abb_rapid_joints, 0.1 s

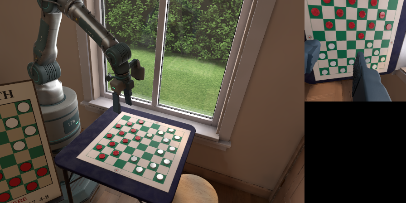R joints 15 20 102 15 58 -3, 549 -83 993, 8 21 -97, 34 91 22, 60. Torso joints 104. Base. Camera 856 -853 1484, -21 84 -50, 96 28 7
MoveAbsJ [15.1,19.9,101.6,15.2,58.1,-2.9], vmax, fine, tool0;
g_MoveTo 60.3;
Set_torso [103.8];
Set_base [0.0,0.0,0.0];

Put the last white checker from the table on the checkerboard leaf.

MoveAbsJ [16.5,16.7,102.1,15.4,61.6,-3.5], vmax, fine, tool0;
